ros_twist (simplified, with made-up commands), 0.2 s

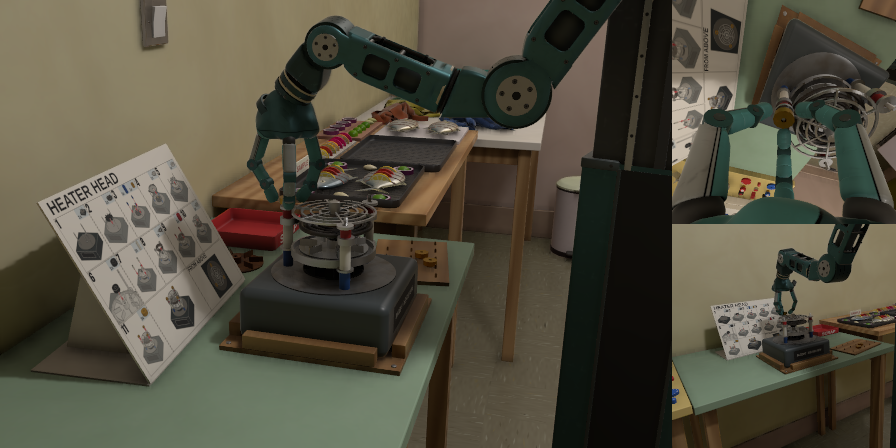R 239 -475 205, 0 0 -100, -15 99 0, 33, tips 0 -25 152, 21 12 152, -22 12 152. Base. Camera 1165 191 517, -81 -51 -30, -53 85 1

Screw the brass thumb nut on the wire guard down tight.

twist: {linear: {x: -0.001, y: 0.003, z: -0.001}, angular: {x: 0.04, y: 0.02, z: -0.13}}
gripper: {position: 0.025}
thumb: {thumb_x: 0.000, thumb_y: 0.010, thumb_z: 0.000}
index: {index_x: -0.010, index_y: -0.005, index_z: 0.000}
middle: {middle_x: 0.010, middle_y: -0.005, middle_z: 0.000}
cmd_vel: {linear: {x: 0.000, y: 0.000}, angular: {z: 0.00}}
